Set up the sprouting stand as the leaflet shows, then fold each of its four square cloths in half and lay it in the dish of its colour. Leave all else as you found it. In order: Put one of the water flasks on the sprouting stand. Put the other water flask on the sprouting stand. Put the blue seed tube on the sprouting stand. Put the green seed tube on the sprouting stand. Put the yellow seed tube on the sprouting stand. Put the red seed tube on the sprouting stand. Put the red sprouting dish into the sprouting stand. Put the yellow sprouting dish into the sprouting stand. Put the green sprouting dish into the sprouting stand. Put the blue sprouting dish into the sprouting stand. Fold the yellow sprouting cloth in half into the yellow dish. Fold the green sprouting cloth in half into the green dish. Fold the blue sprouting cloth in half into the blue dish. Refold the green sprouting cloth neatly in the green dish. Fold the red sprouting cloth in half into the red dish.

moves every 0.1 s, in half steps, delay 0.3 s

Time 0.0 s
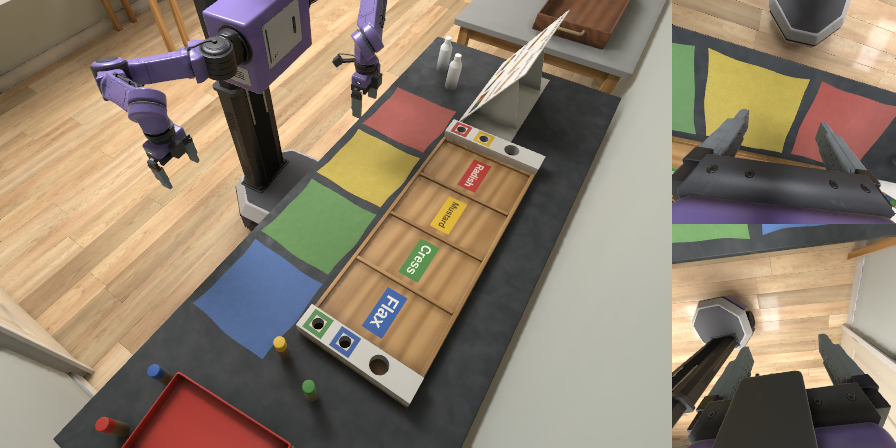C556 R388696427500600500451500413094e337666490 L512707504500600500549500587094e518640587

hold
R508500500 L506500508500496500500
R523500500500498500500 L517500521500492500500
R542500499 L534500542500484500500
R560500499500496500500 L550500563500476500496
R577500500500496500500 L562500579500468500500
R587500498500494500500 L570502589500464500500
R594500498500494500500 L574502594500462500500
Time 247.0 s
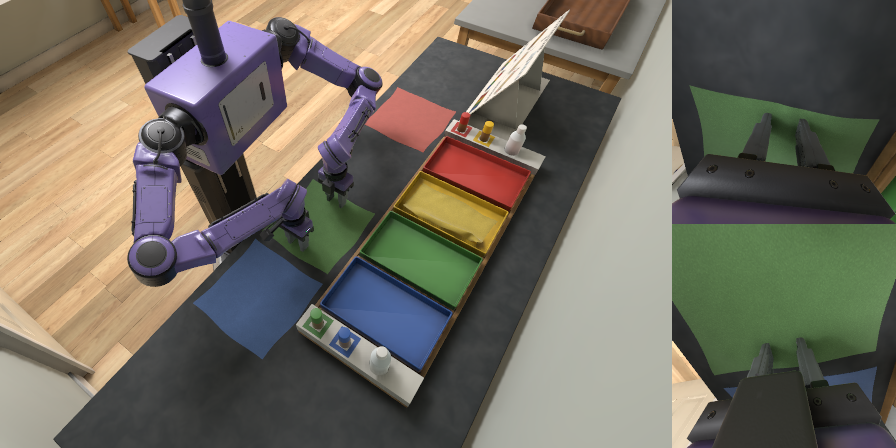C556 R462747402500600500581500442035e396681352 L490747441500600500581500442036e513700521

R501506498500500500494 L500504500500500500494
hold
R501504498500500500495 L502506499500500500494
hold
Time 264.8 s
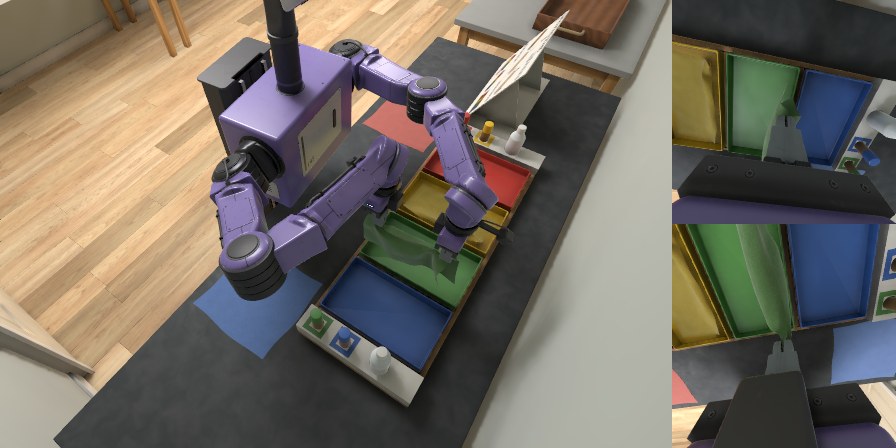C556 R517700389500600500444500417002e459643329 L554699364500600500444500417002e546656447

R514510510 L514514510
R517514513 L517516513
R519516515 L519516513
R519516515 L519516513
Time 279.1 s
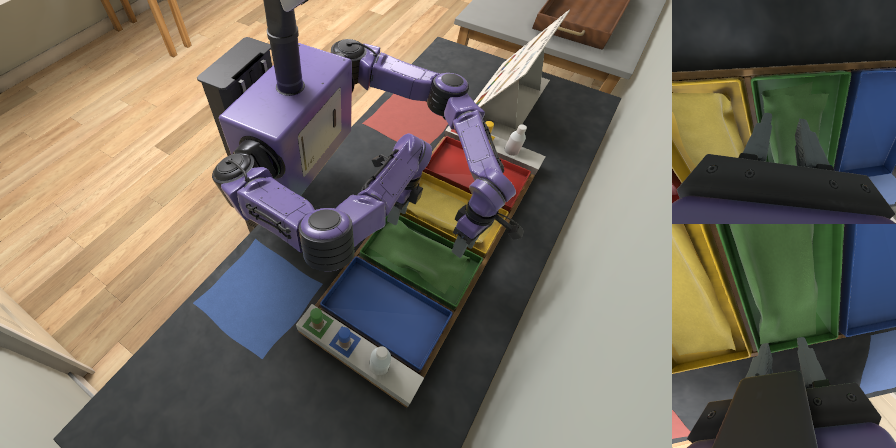C556 R531720407494599491446489417038e489648345 L571723382492599492424489436035e565671471

R468494471504496499500 L482508481499548496500e486502476
R468496471504494499500 L483508479499546496500
R469496469 L485508479499546496500
R469496469502496499500 L485508479502546494497
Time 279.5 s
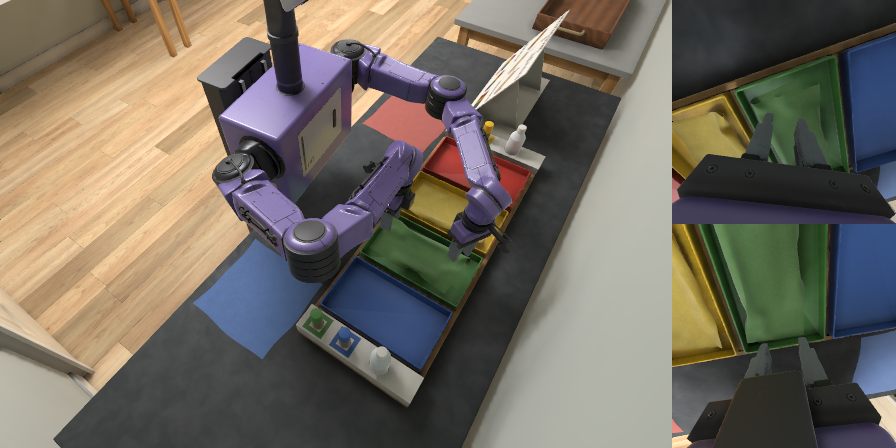C556 R526720402495600492448491415041e482648339 L569724379493600494410491458032e562669466

R469496469502496499500 L485506479502548494500
R468496471502496499500 L483506479501548496500
R468496471502496499500e453512475 L483506479501548496500
R468494471502494499503 L483508479501546496500
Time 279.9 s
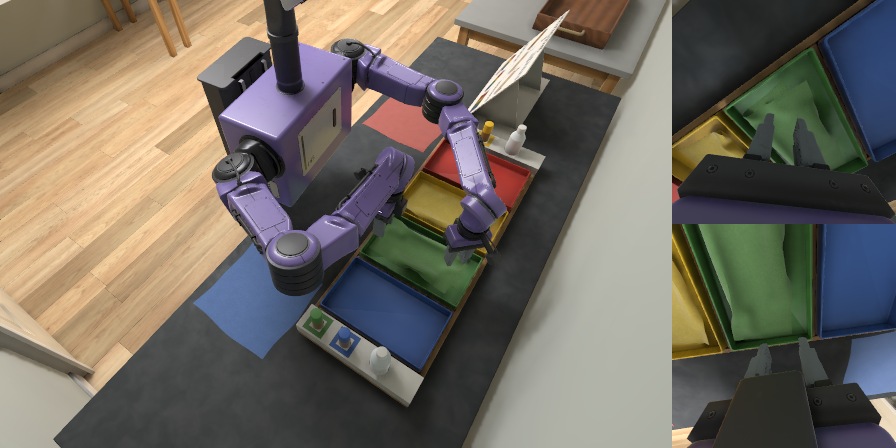C556 R521719397496600494450493414041e475649334 L566725375494600496402494483029e560669462

R471494469 L485508479501546496500
R469496469502496501500 L485508479499546496500
R469496469502496501500 L485508479499548496500
R468496471504496499500 L483508479499548496497
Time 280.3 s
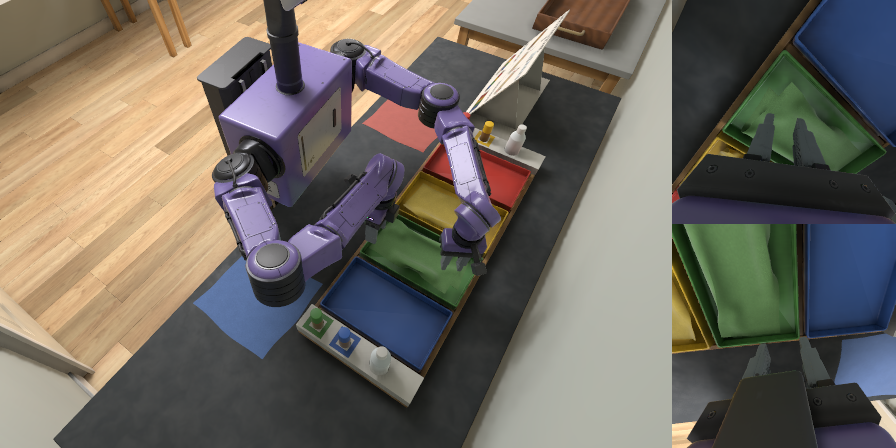C556 R516718392498600496452495412044e467651329 L563726372496600498401496509029e556668457

R470494471502496499500 L484508481502548494500
R468494471502496499500 L484512481502546494500
R469496469502494499500e441518487 L486520484501542496500
R468496471e440522486 L488530484501536498500
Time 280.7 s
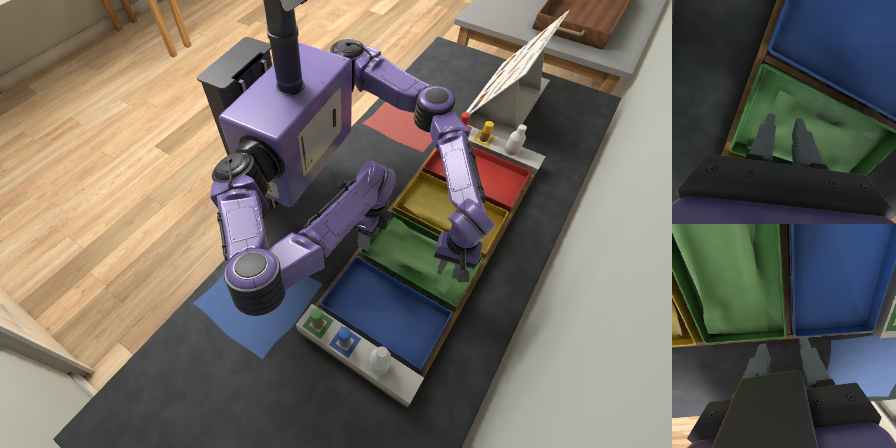C556 R511718387498600497455497411044e458652326 L561728369498600499407498536026e553668453

R472496472502496499500e444518491 L489536487501528498500
R475496477502496499500e452512495 L492538490500520500500
R482496481e460508496 L493532494500514500500
R487498488 L497524497498510499500
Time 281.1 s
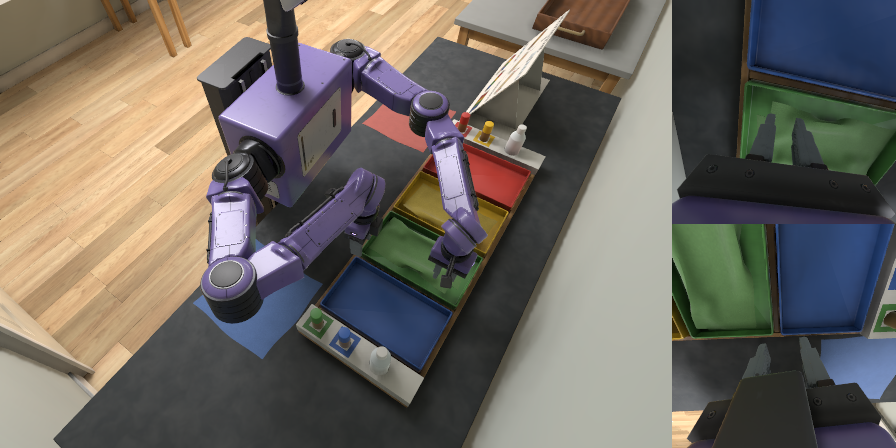C556 R506717382499600499457499410044e448654324 L558731366500600500417500556026e549669449

R494498492 L498516499
R497500497 L500508500
L502502501500500500500
L500500500
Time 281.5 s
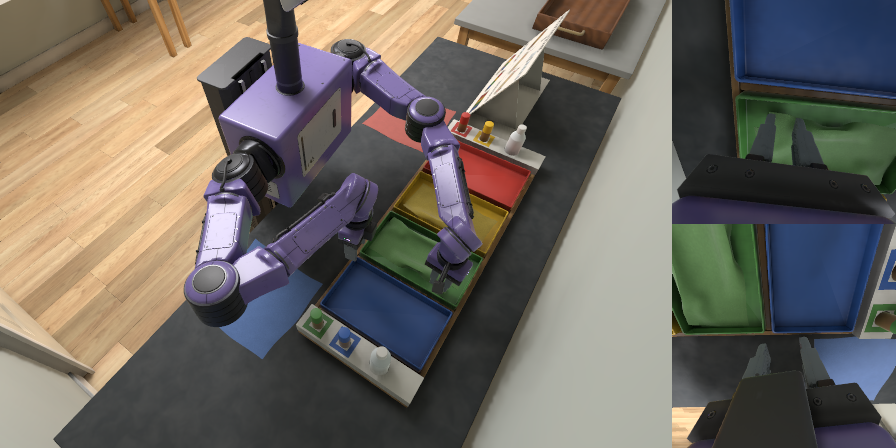C556 R503716379500600500458500409044e441656323 L557736365500600500422500563026e547671447

hold
hold
L500506500
L500510500
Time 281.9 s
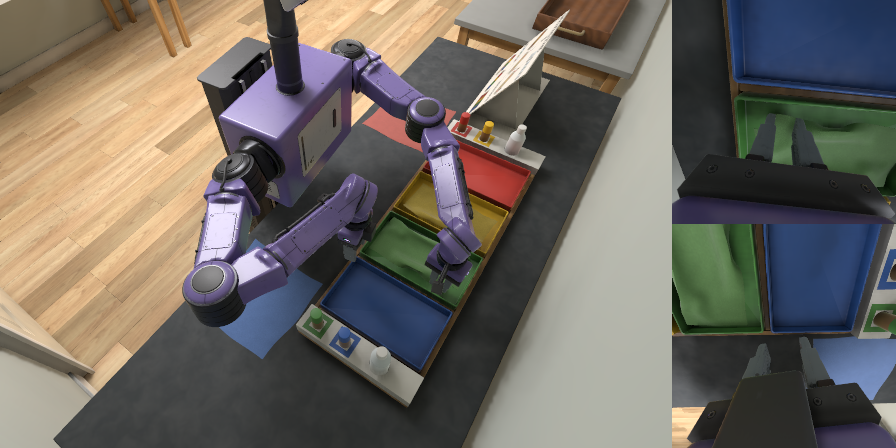C556 R502716379500600500458500409044e440656323 L557737365500600500423500563026e547672448

L500516500
L502518501
L502518501
L502518501
L500514500
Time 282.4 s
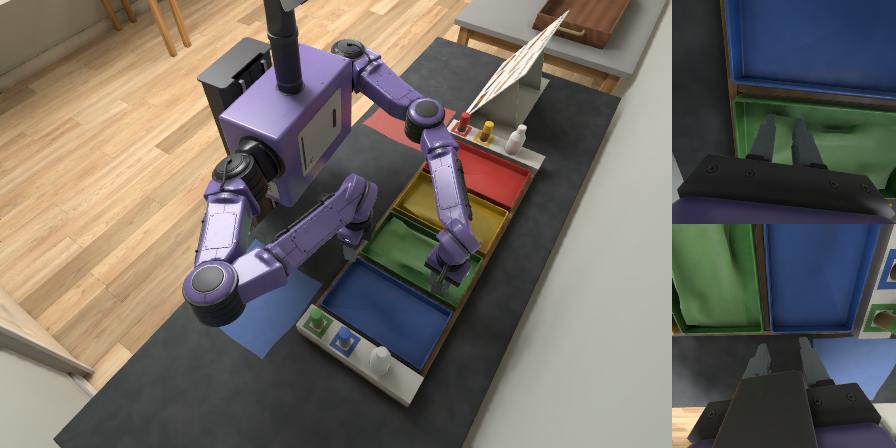C556 R502716379500600500458500409044e440656323 L557738365500600500423500563026e547673447

L500512500
hold
hold
hold
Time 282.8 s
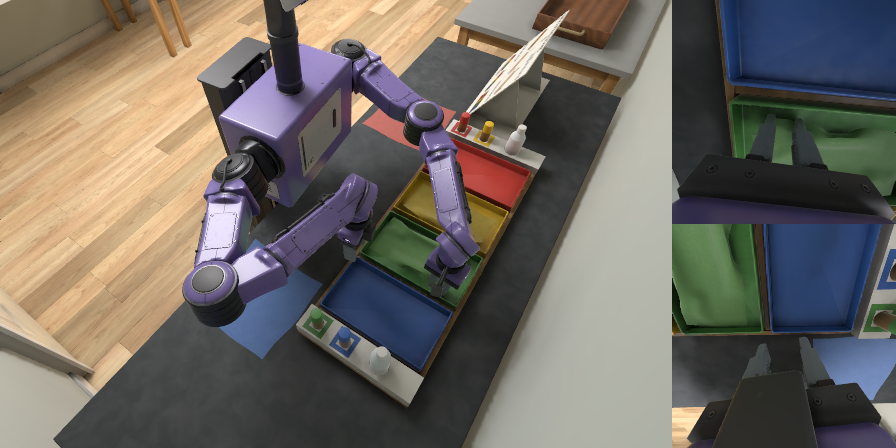C556 R502716379500600500458500409044e440656323 L558741365500600500423500563026e546674447

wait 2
L499502502
L499506502
hold
L500508500
hold
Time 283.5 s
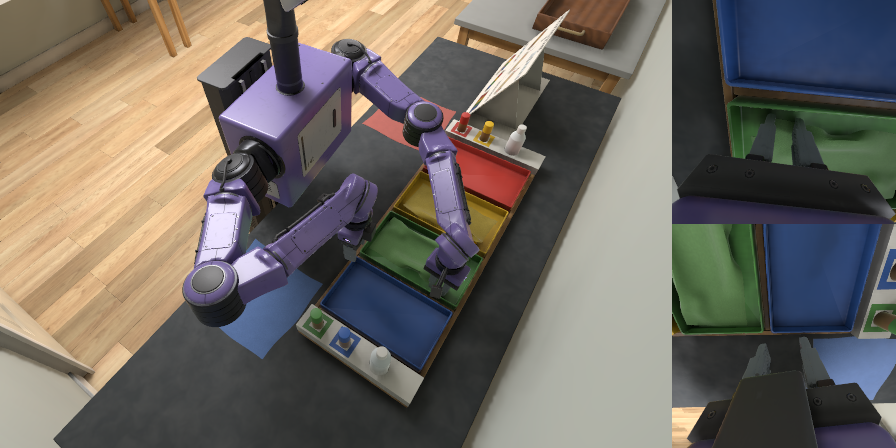C556 R502716379500600500458500409044e440656323 L558742365500600500423500563026e546675447

L500506500
hold
hold
hold
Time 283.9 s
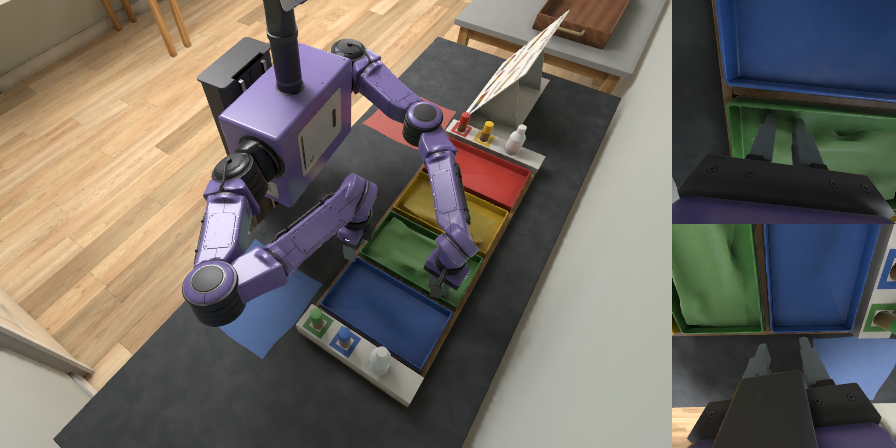C556 R502716379500600500458500409044e440656323 L558742365500600500423500563026e546675447

hold
L500504500
L500504500500500500494
hold
L500506500
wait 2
L500504500
hold
L500506500
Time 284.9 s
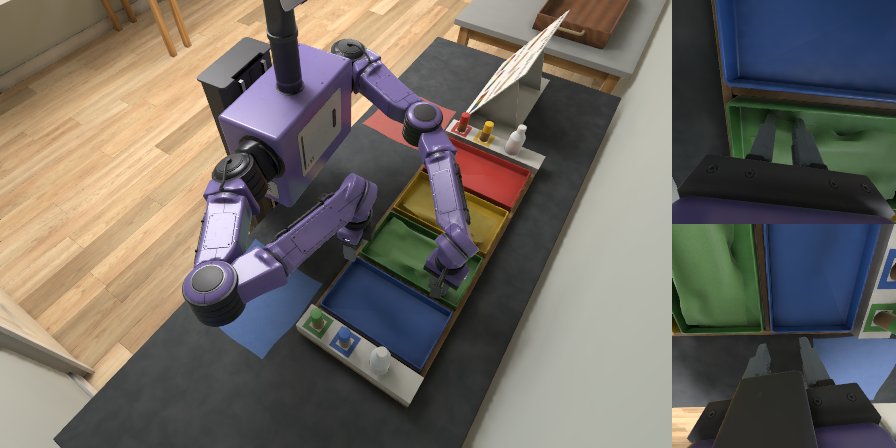C556 R502716379500600500458500409044e440656323 L558742365500600500423500563020e546675447

L500506500500500500495
hold
hold
hold
L500504500500500500496
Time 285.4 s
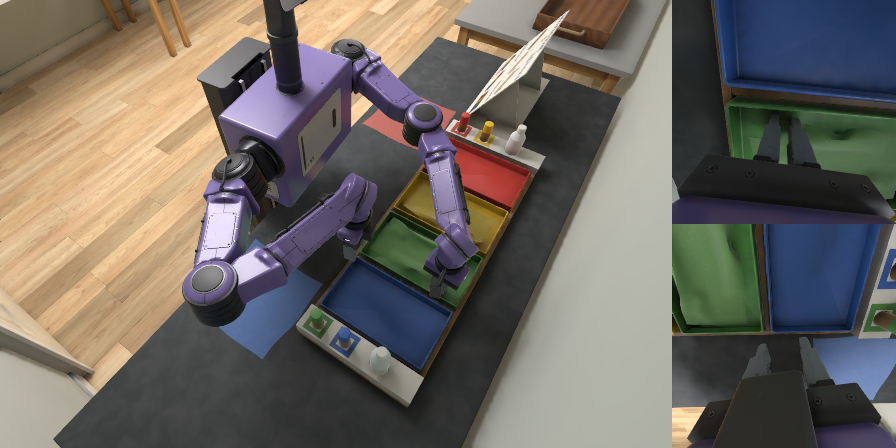C556 R502716379500600500458500409044e440656323 L557742365500600500423500563016e546675447

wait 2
L502506501
L502506501500500500494
L502504501500500500494
L502504501500500500495
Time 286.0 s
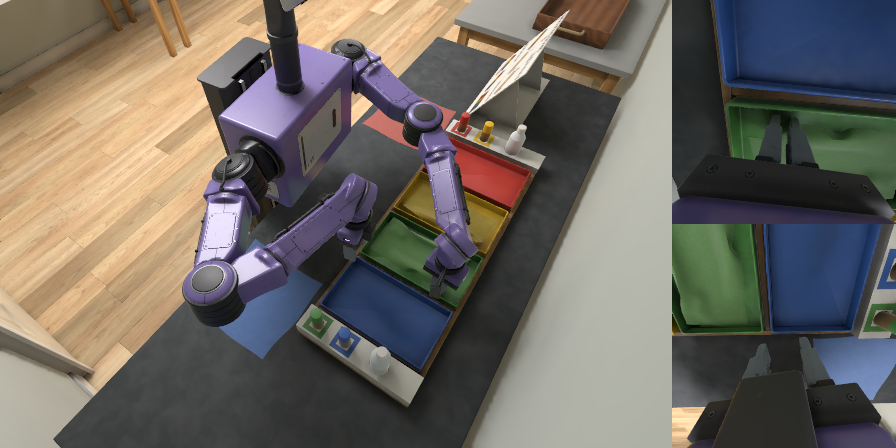C556 R502716379500600500458500409044e440656323 L557742365500600500423500563013e546675447

L500506500500500500495
L500506500500500500495
hold
hold
L500504500
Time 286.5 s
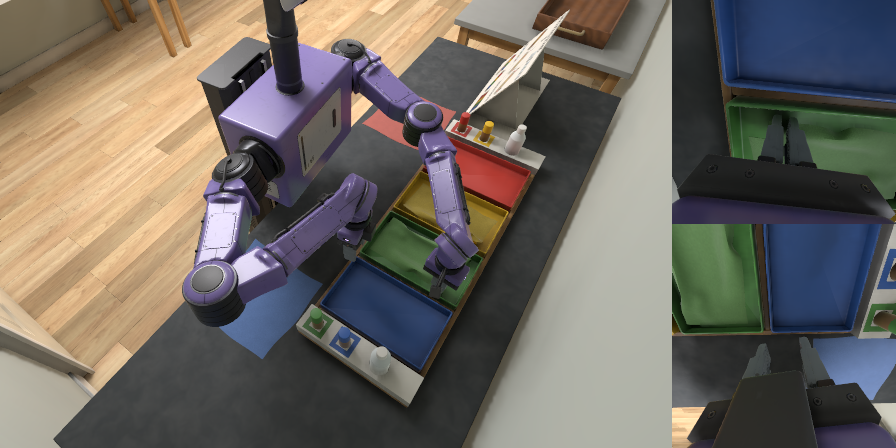C556 R502716379500600500458500409044e440656323 L557742365500600500423500563009e546675447

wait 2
L502500501
L502498499
L502494499
L502488499
L504484499
L506484500
L509486498499496502500
L511484499499494502500
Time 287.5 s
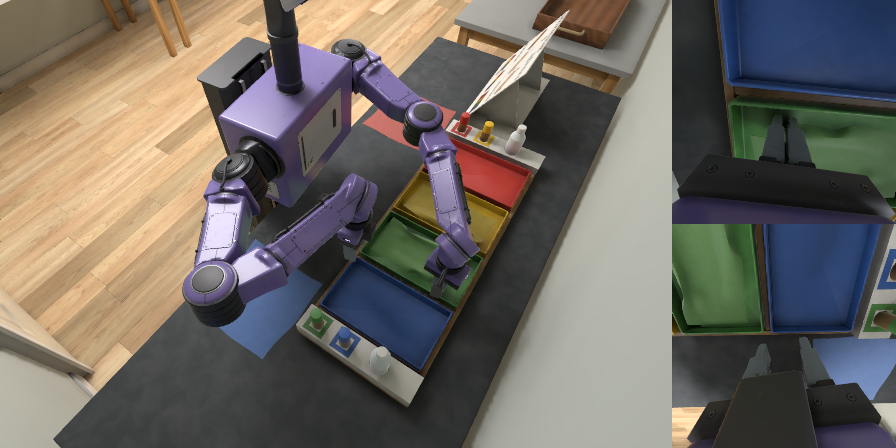C556 R502716379500600500458500409044e440656323 L558741365500600500423500563007e546674447

L510484501499492502500
L508486502500492500500
L506488502
L504492499500496500500
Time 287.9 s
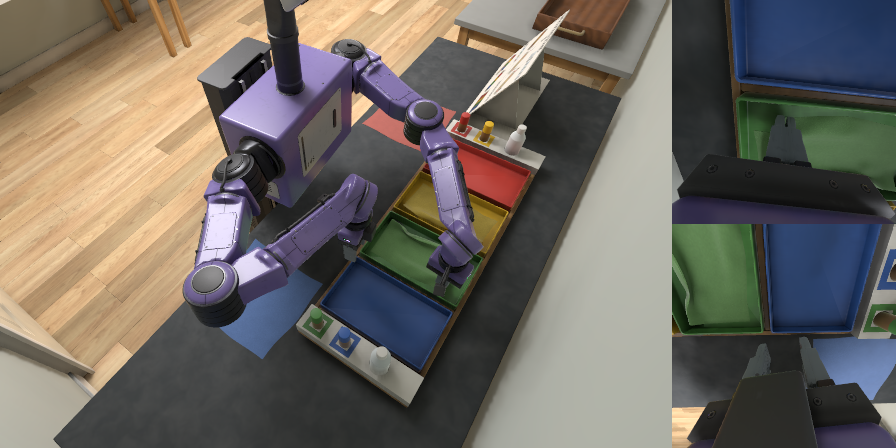C556 R502716379500600500458500409044e440656323 L559738364500600500422500562002e546673447

hold
hold
L500498500
hold
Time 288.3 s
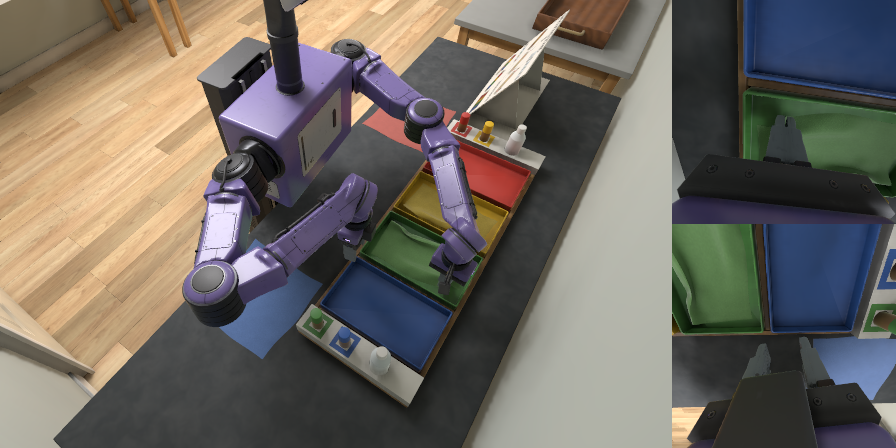C556 R502716379500600500458500409044e440656323 L560736365500600500420500559002e546672447

hold
L501500502500498500500
L502502507500496500500
L506502510500494500500
L507502512500492500500
L510502515500490500500
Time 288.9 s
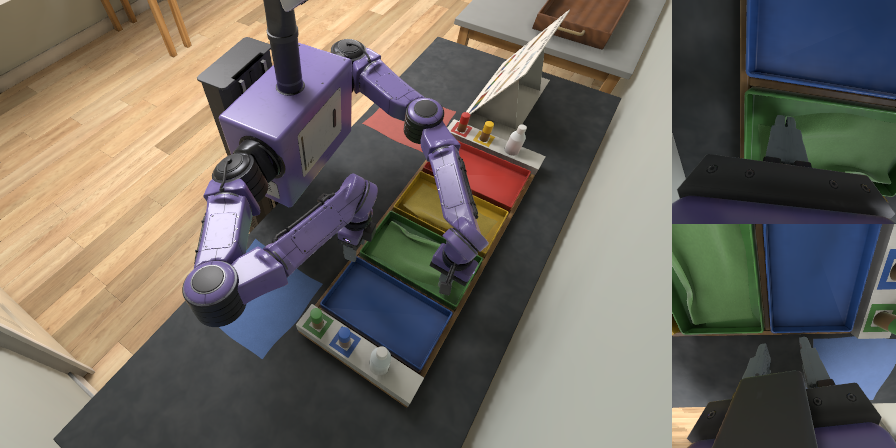C556 R502716379500600500458500409044e440656323 L560736364500600500419500559002e546672447

L510504517500488500500
L509508515500488500500
L509512515500490500500
L506514510
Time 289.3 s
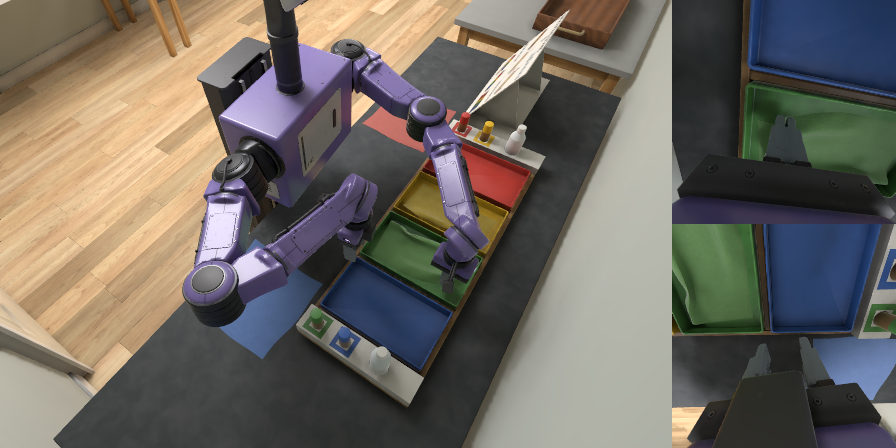C556 R502716379500600500458500409044e440656323 L561736366500600500417500556002e548672449

L502516507
L501516502
L499516502
L500512500
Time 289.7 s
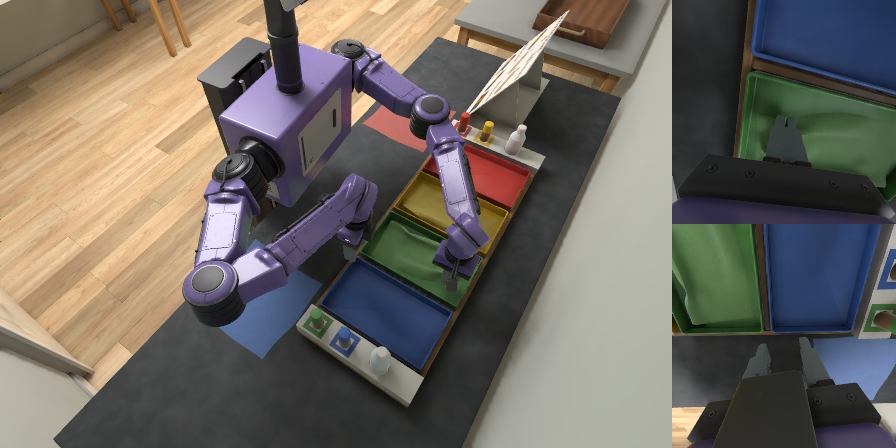C556 R502716379500600500458500409044e440656323 L563738368500600500414500551002e551672451

L498510499
L500508500
hold
L500506500
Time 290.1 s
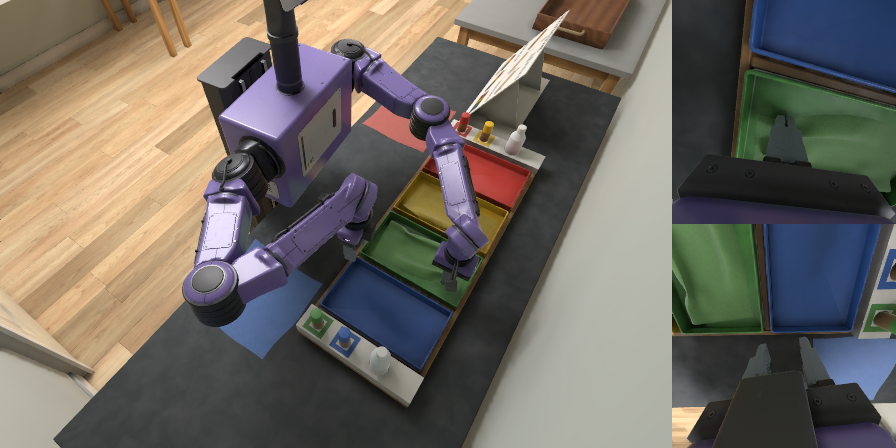C556 R502716379500600500458500409044e440656323 L563740369500600500414500551002e551674451

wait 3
L499506498
L497506497
L495504495
L496504493
L494504492
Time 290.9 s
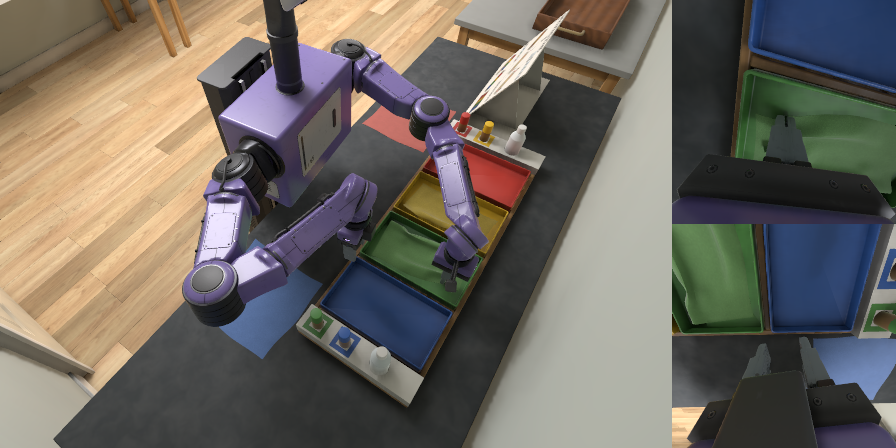C556 R502716379500600500458500409044e440656323 L563740369500600500414500551002e551674451

L494506492
L494506492
L494506492
L496504493
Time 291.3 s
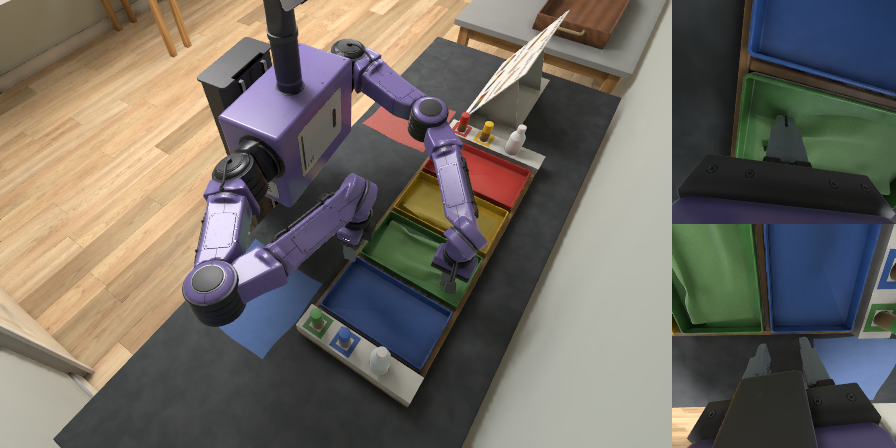C556 R502716379500600500458500409044e440656323 L562740368500600500414500551002e550674450

hold
hold
hold
hold
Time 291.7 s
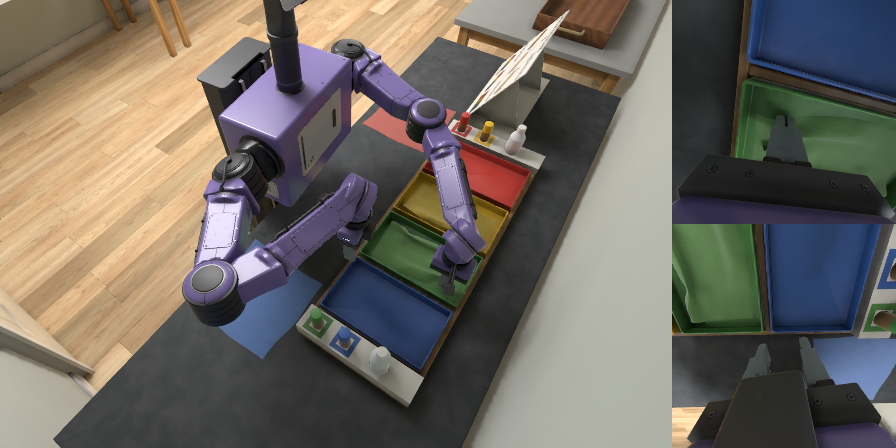C556 R502716379500600500458500409044e440656323 L561740367500600500414500551002e548674449

L499506498
L497504497
L495504497
L493504494
L491506494
L491506494
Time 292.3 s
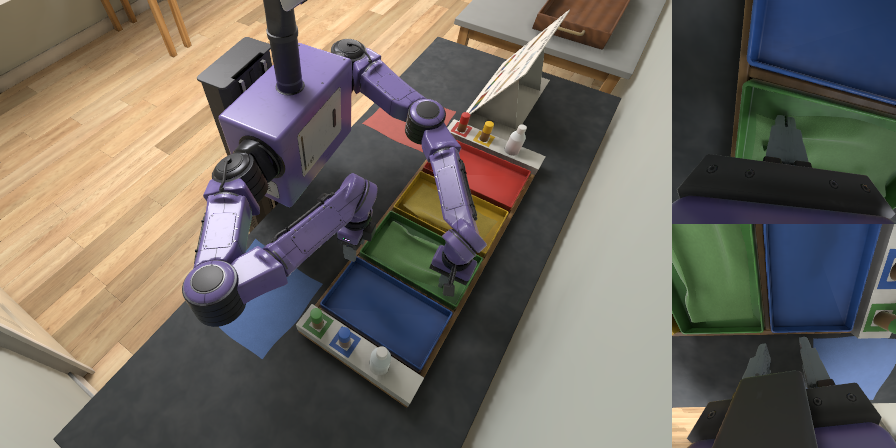C556 R502716379500600500458500409044e440656323 L561740366500600500414500551002e548674448

L491506494
L492504492
L492504492
L492506492500500500500
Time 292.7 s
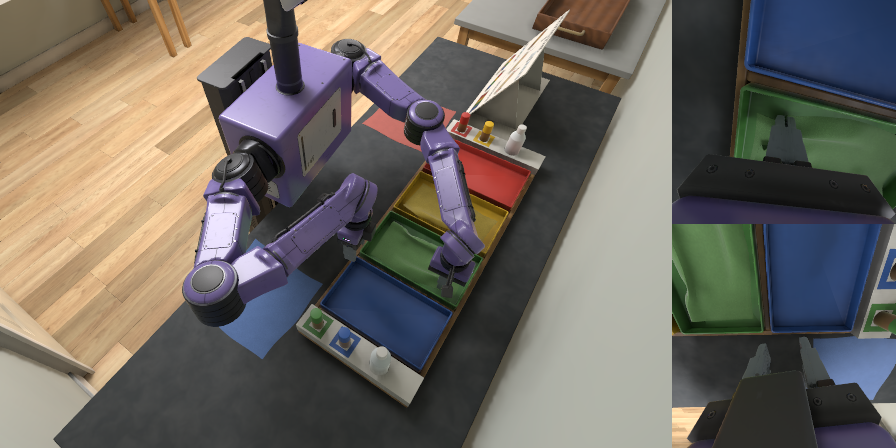C556 R502716379500600500458500409044e440656323 L560741365500600500414500551002e547674448

L491506494
L493504494
hold
hold
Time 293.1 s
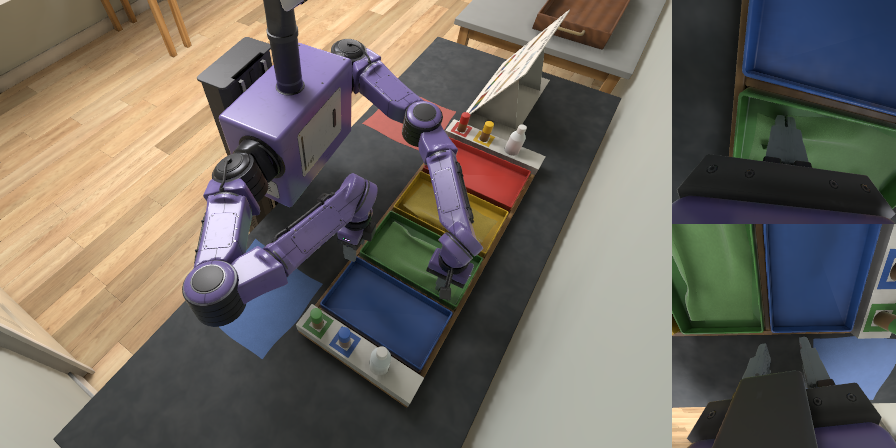C556 R502716379500600500458500409044e440656323 L559741364500600500414500551002e545674446

hold
R504502501500494500500
R506504502500486500500
R511506505500476500500
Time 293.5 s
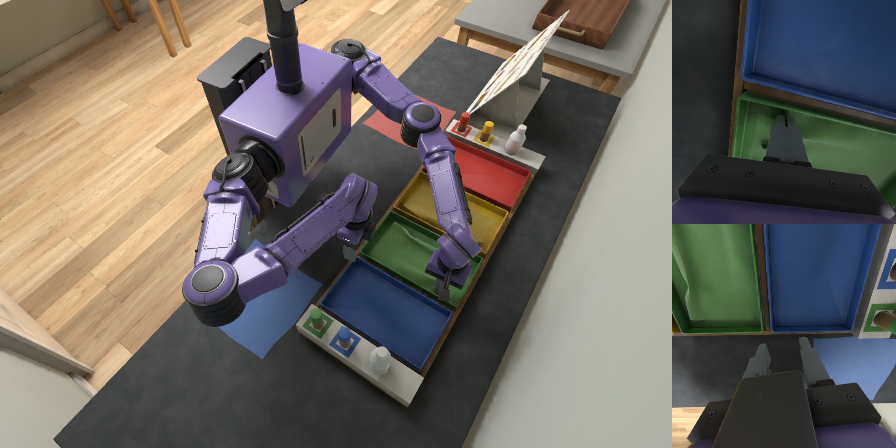C556 R502716379500600500458500409044e440656323 L558741364500600500414500550002e545674446

R513508506500468500497
R516510508500460500500
R518512509502456501496
R520514510502454501500
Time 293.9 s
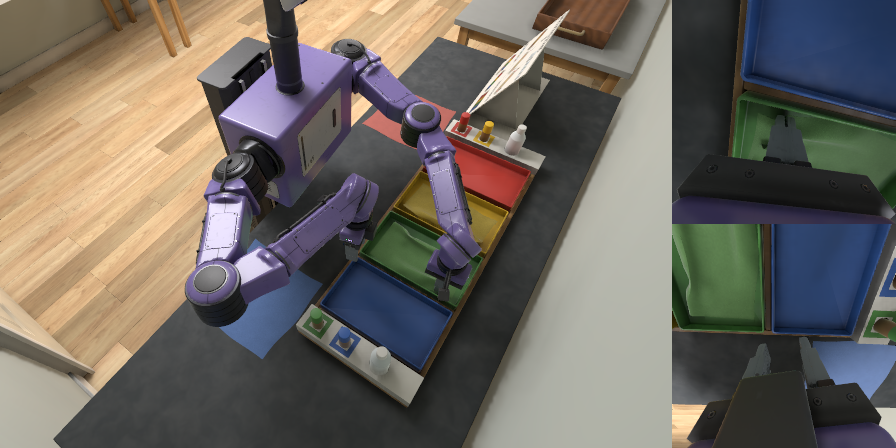C556 R503717380500600500466500406044e441656323 L558741364500600500414500550002e545674446

R520514510500454500500e529516501
R520514510500454500500
R518512511500454500496
R518512509500454500500
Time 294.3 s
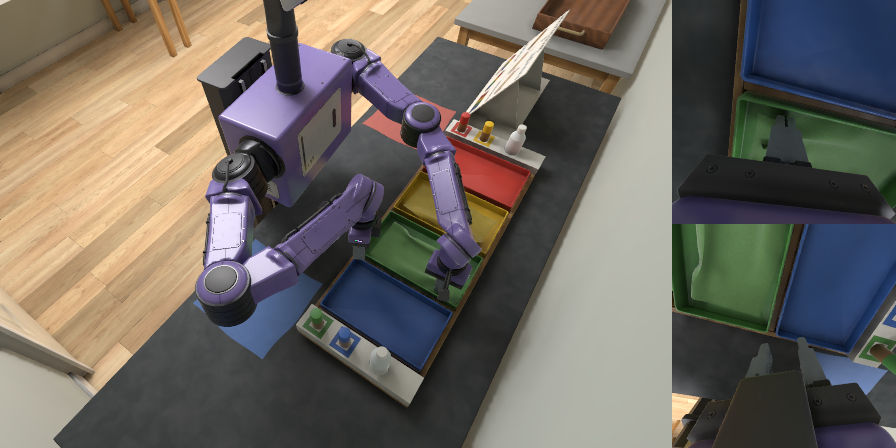C556 R506719381500600500490500401039e445657323 L558741364500600500414500550002e545674446

R518512509500454500500
R518514509500454500500
R520512510500454500496
R520512510500454500500e522518502
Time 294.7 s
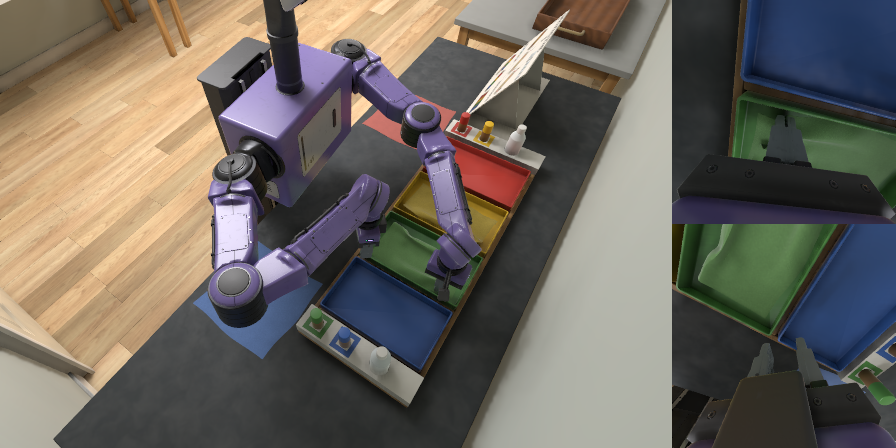C556 R509721383499600500516500401035e450659323 L558741364500600500414500550002e545674446

R520512510500454500500
R518514511500454500500
R518514509500454500496
R518514509500454500500
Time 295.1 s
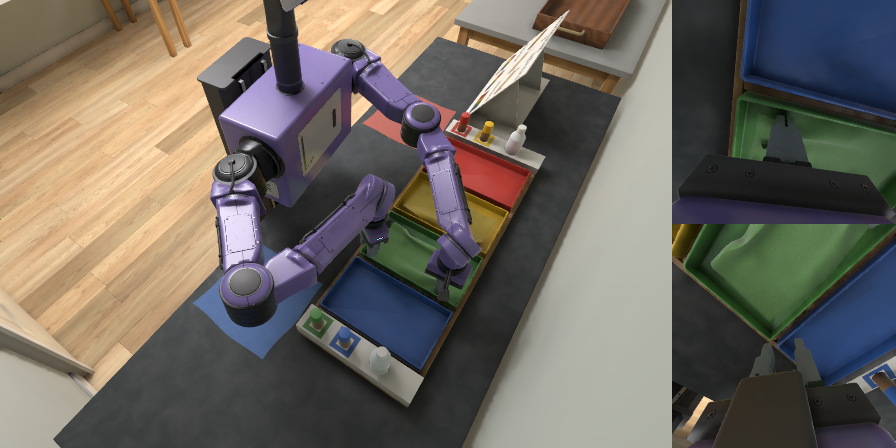C556 R512723384499600500541500409031e454661324 L558741364500600500414500550002e545674446

R516516508500454500500
R519522507501456498500
R517532507502460501500e517530505 Le499502502
R515538506502468501500e514532504
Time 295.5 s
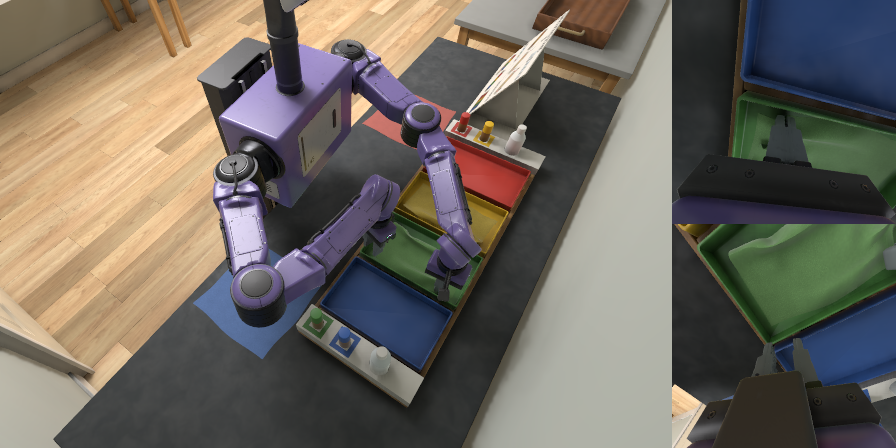C556 R515725386499600499563500422027e458663325 L558741364500600500414500550002e545674446

R514538504500474500500e512530503
R510532503501482498500e507524504
R506524502501488498500
R504514501500494500500
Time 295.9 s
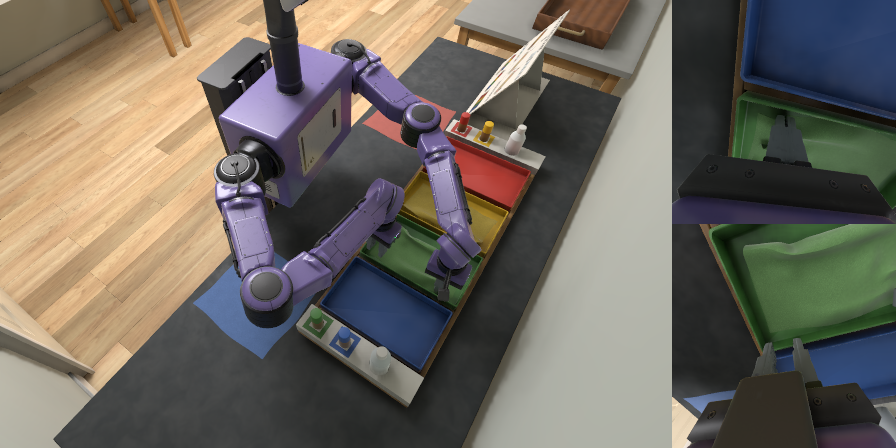C556 R518730387499600500578501438027e461667325 L558741364500600500414500551002e545674446

hold
hold
hold
R498504499
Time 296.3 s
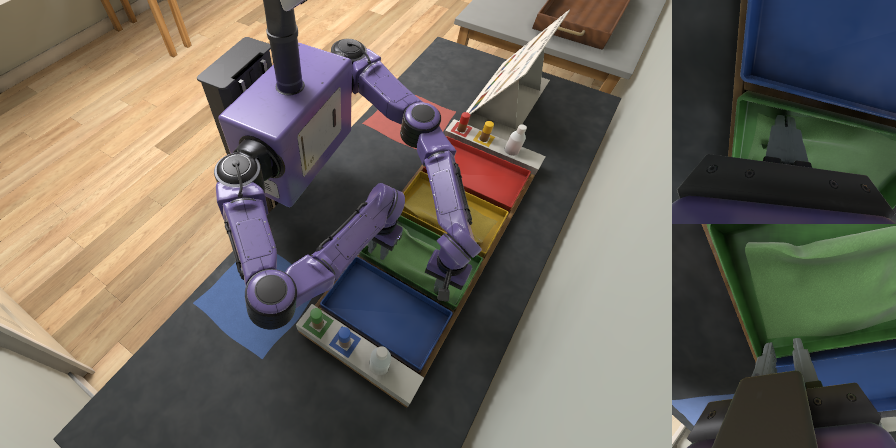C556 R519734387499600500582500443027e462670326 L558741364500600500414500550002e545674446

R498508499
R496512501501498498500
R496516501
R494518500
R496522501
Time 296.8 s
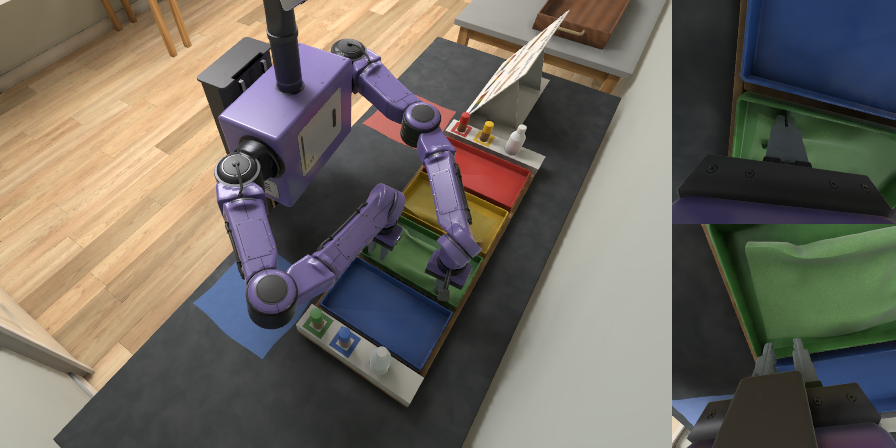C556 R519734387499600500582500443027e462671326 L558741364500600500414500551002e545674446

R498522501
R498524501
R500522500
R500520500
